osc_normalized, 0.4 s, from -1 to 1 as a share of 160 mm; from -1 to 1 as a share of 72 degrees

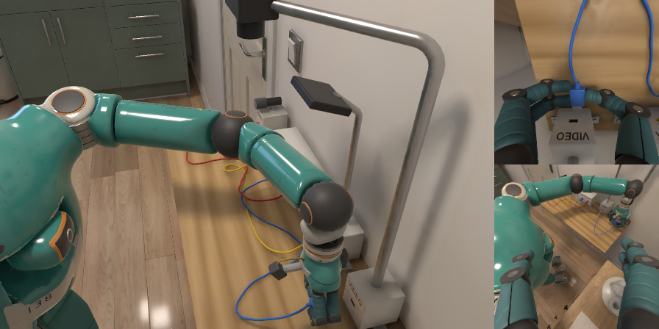R 272 -177 395, 17 75 -64, 98 -21 1, 126, tips 0 -75 146, 12 74 147, -12 74 147. L 609 105 38, 2 0 -100, -48 88 -1, 14, tips 0 17 129, 12 -15 130, -12 -14 131. Base. Camera 644 -344 680, -27 75 -60, 95 33 -1

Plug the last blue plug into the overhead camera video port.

[0.000, 0.000, 0.000, 0.000, 0.000, 0.000, -1.00, 0.000, 0.000, 0.000, 0.000, 0.000, 0.000, 0.000, 0.000, 0.000, 0.121, 0.034, -0.053, 0.003, 0.002, 0.011, 1.00, 0.000, 0.000, 0.000, 0.000, 0.000, 0.000, 0.000, 0.000, 0.000, 0.000, 0.000, 0.000]
